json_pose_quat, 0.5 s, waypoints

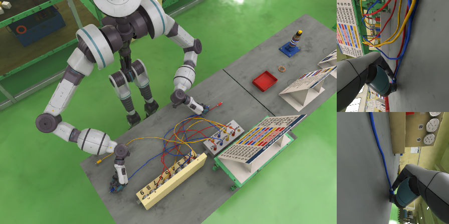R 556 -543 15, 3 -80 -59, 100 -2 8, 0, tips 20 45 151, 24 75 154, 9 54 89. L 485 293 16, 9 79 -60, -100 6 -8, 3, tips 20 -41 152, 24 -76 154, 8 -54 92. Base. Camera 1021 -468 1580, -38 30 -88, 62 78 0
{"right": {"position": [0.556, -0.543, 0.015], "rotation": [0.341, 0.651, 0.610, -0.295], "gripper": 0.000, "thumb": [0.020, 0.045, 0.151], "index": [0.024, 0.075, 0.154], "middle": [0.009, 0.054, 0.089]}, "left": {"position": [0.485, 0.293, 0.016], "rotation": [0.348, -0.625, 0.640, 0.281], "gripper": 0.003, "thumb": [0.020, -0.041, 0.152], "index": [0.024, -0.076, 0.154], "middle": [0.008, -0.054, 0.092]}, "base": [0.000, 0.000, 0.000]}

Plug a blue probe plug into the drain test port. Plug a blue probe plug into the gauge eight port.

{"right": {"position": [0.552, -0.537, 0.038], "rotation": [0.327, 0.665, 0.610, -0.281], "thumb": [0.023, 0.060, 0.146], "index": [0.028, 0.053, 0.146], "middle": [0.009, 0.055, 0.081]}, "left": {"position": [0.482, 0.295, 0.039], "rotation": [0.334, -0.634, 0.643, 0.271], "gripper": 0.000, "thumb": [0.024, -0.062, 0.146], "index": [0.028, -0.052, 0.146], "middle": [0.009, -0.054, 0.085]}}
